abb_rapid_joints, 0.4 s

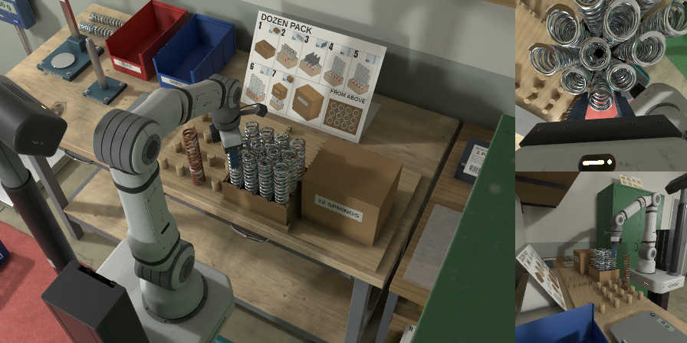R joints -4 -5 128 -1 57 50, 394 4 200, 1 -1 -100, -71 -71 0, 46. Torso joints 514. Base. Camera -397 -576 1300, 54 34 -77, 49 -87 -5
MoveAbsJ [-4.4,-5.3,127.8,-1.5,57.1,50.1], vmax, fine, tool0;
g_MoveTo 46.5;
Set_torso [514.4];
Set_base [0.0,0.0,0.0];

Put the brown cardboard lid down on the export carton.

MoveAbsJ [-4.5,-6.7,125.9,-1.4,60.3,50.0], vmax, fine, tool0;
g_MoveTo 49.5;
